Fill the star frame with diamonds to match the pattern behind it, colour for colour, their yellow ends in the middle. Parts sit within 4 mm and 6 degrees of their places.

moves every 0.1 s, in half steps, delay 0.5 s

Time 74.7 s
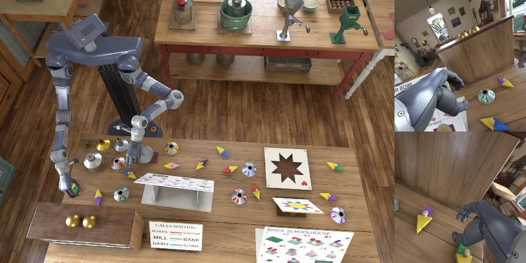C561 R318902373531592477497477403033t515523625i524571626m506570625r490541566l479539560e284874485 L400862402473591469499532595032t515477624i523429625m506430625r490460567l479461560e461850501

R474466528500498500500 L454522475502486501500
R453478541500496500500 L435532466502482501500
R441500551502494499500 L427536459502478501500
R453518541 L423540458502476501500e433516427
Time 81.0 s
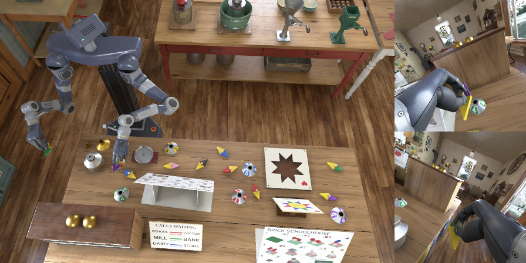C561 R276858428530584456504453412006t515536624i524556625m506559625r490542556l478541551e274889517 L384859404472587459496541591006t515465624i524447625m506443625r490457556l478458551e456854494

L565484557490528503500e473542561
R501500502 L552500546493522504500e474536542
L530504527497514503500e485522521
hold
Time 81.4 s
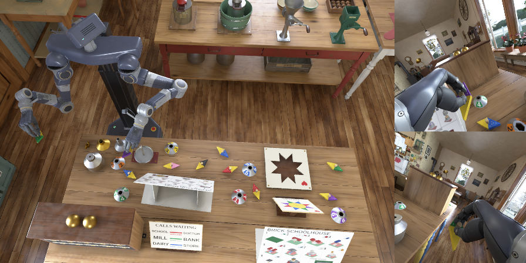C561 R266848443530580449505445416006t515536624i524556625m506559625r490542556l478541551e271888520 L400850419463584461518548586006t515465624i524447625m506443625r490457556l478458551e468847521

R498500501 L501500502
hold
hold
hold
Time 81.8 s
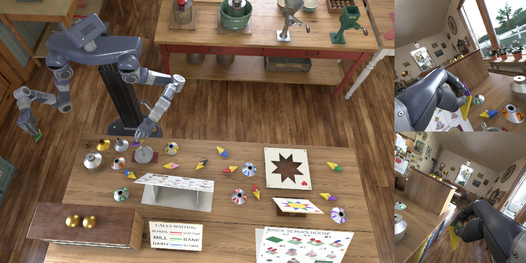C561 R265847444531580449505445417006t515536624i524556625m506559625r490542556l478541551e270888520 L414847432454581463534554577006t515465624i524447625m506443625r490457556l478458551e462856537

B500501500
B500503500
B500507500
B499511500
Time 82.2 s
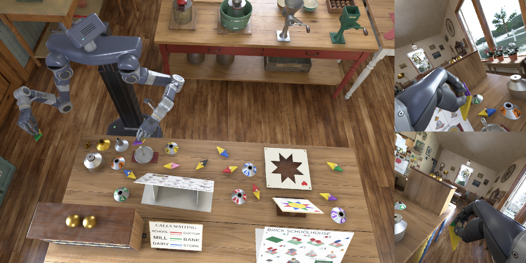C561 R265847444531580449505445416006t515536624i524556625m506559625r490542556l478541551e270888520 L415847433453581464535554576006t515465624i524447625m506443625r490457556l478458551e462857537

B499515500
B499518500
Lt499490497m500507497 B499522500
B499525500
Lt499492498i499503499m500506497 B499529500
